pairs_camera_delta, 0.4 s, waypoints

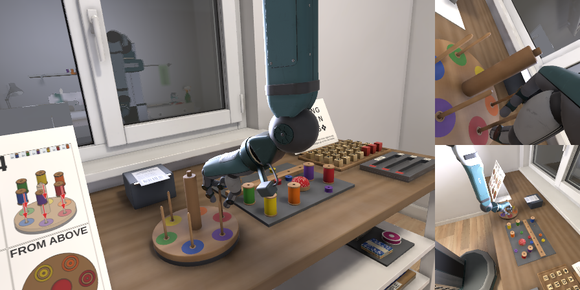R 4 118 553, -4 81 58, -90 -28 34, 9, tips 15 30 124, 15 62 126, 6 45 67. Base. Camera 323, -9 -96 -26

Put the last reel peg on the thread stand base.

position x=+2 y=+8 z=+1 rotation rx=-0.6 ry=+0.5 rz=-0.7 grip=+8 thumb thumb_x=+1 thumb_y=-8 thumb_z=+0 index index_x=+0 index_y=+9 index_z=-1 middle middle_x=+0 middle_y=-1 middle_z=+8 | base forward=+0 left=+0 turn_left=+0.0
